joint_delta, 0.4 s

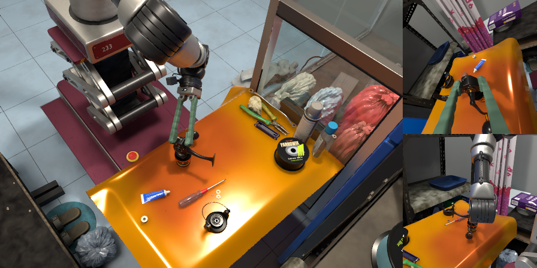R joints 10 84 37 127 54 -105 28, 464 -16 111, 55 -65 -52, -83 -37 -41, 41. Torso joints 26. Camera 898 -342 909, -42 40 -82, 64 77 4

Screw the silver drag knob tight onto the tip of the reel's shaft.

R498518563390645491516491
